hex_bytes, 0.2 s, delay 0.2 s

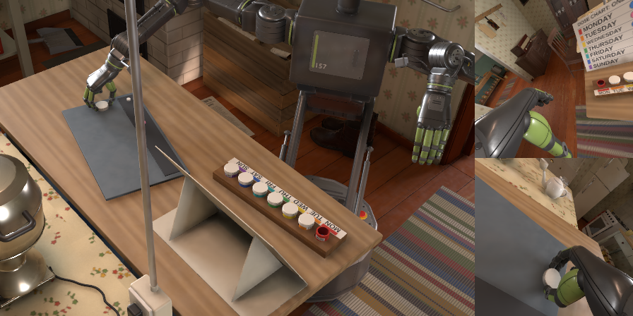R -396 1239 1626, 0 100 1, -89 1 -46, 34, tips 16 24 124, 24 72 125, 6 74 125, -10 40 63, -21 39 57. L 493 977 1163, 0 100 0, 26 0 96, 96, tips 15 12 123, 21 -106 124, 4 -106 125, -13 -107 122, -28 -104 102. Base. Camera 1262, 3 67 74, 100 -4 0

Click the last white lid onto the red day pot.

80080A7C8800800800CE37E87AA83380C83B81D80D82A8198017FE7DD7FA8007EC800800800800800800000800800800800800800800800800800800800800800800800800800
